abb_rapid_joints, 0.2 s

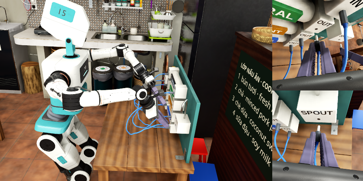R joints 114 57 -114 91 -84 48 -144, 637 -300 199, 57 23 -79, 3 -97 -26, 12. L joints 101 11 -100 81 -113 37 -76, 633 -135 231, 59 -56 -58, 2 -71 71, 12. Torso joints 309. Base. Camera 493 -1317 885, -2 90 -44, 100 4 4
T_ROB_R: MoveAbsJ [113.6,57.3,-114.1,90.6,-84.4,48.5,-143.8], vmax, fine, tool0;
T_ROB_R: g_MoveTo 11.8;
T_ROB_L: MoveAbsJ [100.7,11.0,-99.8,81.0,-112.8,37.3,-76.3], vmax, fine, tool0;
T_ROB_L: g_MoveTo 11.8;
Set_torso [309.0];
Set_base [0.0,0.0,0.0];

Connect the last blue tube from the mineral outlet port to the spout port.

T_ROB_R: MoveAbsJ [112.6,54.8,-113.4,87.1,-83.0,49.1,-145.2], vmax, fine, tool0;
T_ROB_R: g_MoveTo 0.0;
T_ROB_L: MoveAbsJ [100.2,9.9,-99.7,77.9,-111.1,36.4,-79.0], vmax, fine, tool0;
T_ROB_L: g_MoveTo 0.0;
Set_base [0.1,0.0,0.0];
